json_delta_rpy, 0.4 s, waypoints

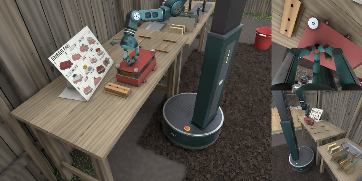R 171 529 955, 1 1 -100, 32 -95 0, 10, tips 0 -13 152, 12 7 152, -12 7 152. Base. Camera -592 1151 1543, 59 -50 -64, -68 -73 -6

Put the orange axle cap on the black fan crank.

{"arm": {"position": {"x": 0.1, "y": 0.1, "z": -0.7}, "grip": 0.08, "thumb": {"thumb_x": 0.0, "thumb_y": -1.0, "thumb_z": 0.0}, "index": {"index_x": 1.3, "index_y": 0.2, "index_z": 0.3}, "middle": {"middle_x": -1.2, "middle_y": 0.1, "middle_z": 0.2}}, "base": {"forward": 0.1, "left": 0.0, "turn_left": 0.0}}
